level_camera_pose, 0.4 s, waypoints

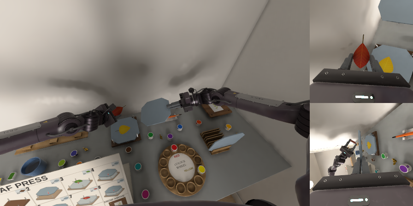R 80 500 429, -93 36 -4, 36 93 1, 4. L -226 542 430, 21 63 75, 53 58 -63, 51. Base. Camera 711, 0 74 68, 100 0 0
R520625357407536496536593501004 L443636357521563575553558437051 B500500500

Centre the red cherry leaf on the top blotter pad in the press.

R520625357407536496536593501000 L444636358521563575553558437050 B513461609
